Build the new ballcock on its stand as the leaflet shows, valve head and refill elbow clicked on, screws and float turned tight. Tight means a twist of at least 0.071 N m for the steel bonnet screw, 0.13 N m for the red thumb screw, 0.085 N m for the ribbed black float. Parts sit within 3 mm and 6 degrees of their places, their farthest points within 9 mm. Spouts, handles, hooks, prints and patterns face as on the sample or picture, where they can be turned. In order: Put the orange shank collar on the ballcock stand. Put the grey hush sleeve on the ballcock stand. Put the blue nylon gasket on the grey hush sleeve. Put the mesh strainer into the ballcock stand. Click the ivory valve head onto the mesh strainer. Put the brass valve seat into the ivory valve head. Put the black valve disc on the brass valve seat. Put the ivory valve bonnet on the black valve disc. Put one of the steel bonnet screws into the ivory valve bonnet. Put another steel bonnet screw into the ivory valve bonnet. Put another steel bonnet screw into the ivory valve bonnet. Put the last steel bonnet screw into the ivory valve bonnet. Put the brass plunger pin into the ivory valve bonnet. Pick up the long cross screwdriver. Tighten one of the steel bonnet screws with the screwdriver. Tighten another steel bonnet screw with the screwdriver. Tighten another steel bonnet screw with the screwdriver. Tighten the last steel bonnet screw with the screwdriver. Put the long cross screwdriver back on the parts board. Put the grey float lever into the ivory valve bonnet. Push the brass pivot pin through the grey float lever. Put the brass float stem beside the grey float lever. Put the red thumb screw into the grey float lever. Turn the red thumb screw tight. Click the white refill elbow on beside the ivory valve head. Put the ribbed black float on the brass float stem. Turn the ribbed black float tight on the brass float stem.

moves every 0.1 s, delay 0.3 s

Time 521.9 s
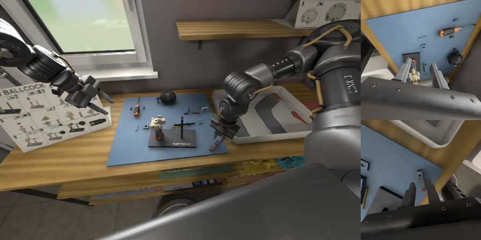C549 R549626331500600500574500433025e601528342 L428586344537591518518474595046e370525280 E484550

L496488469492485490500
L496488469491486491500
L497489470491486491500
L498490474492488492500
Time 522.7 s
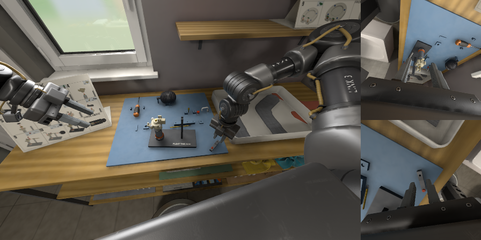C549 R549626331500600500574500433025e601528342 L425576320552584517475496597046e355531258 E484550

hold
hold
R502507502
R504515504
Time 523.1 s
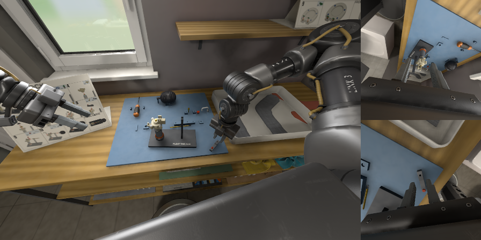C549 R549626331500600500574500433025e601528342 L425576318554583517471499596046e353531255 E484550

R504519504
R503519502
R501516501
R501514499
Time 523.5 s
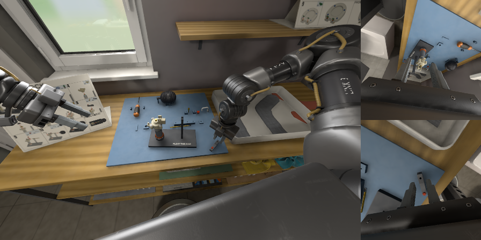C549 R550630332500600500574500433025e602531342 L425576318554583516472499596046e353531256 E484550

R500510500
R500507500
R500504500
hold
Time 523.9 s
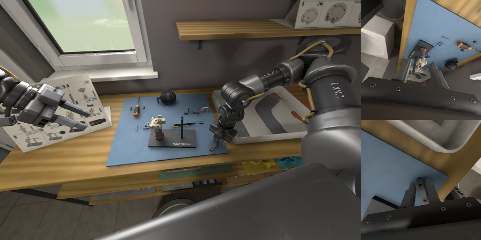C549 R550637333500600500574500433025e602537343 L425576318554583516472499596046e353531256 E484550

hold
hold
R500499500500500500493
hold
R500500500500500500493
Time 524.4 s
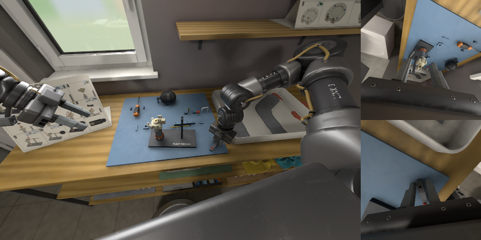C549 R550638333500600500574500433025e602538344 L425576318554583516472499596046e353531256 E484550

R500500500500500500493
hold
R500500500500500500495
hold
